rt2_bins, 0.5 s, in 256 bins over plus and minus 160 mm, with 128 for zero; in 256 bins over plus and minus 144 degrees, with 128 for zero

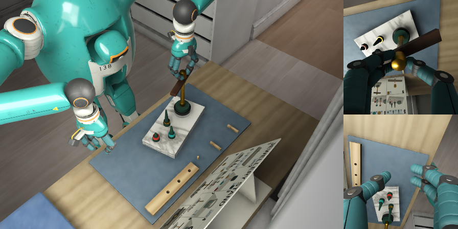R 404 -273 223, 0 0 -100, -96 -28 0, 32, tips 0 -25 145, 12 24 147, -12 24 146. L 392 113 250, 2 -3 -100, 23 97 -3, 15, tips 0 16 144, 12 -17 146, -12 -15 146. Base. Camera 915 -479 980, -45 45 -77, 73 69 -2

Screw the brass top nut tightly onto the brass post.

0 128 128 128 128 128 128 189 128 128 128 128 128 128 128 128 128 128 128 124 128 128 128 254 128 128 128 128 128 128 128 128 128 128 128 128
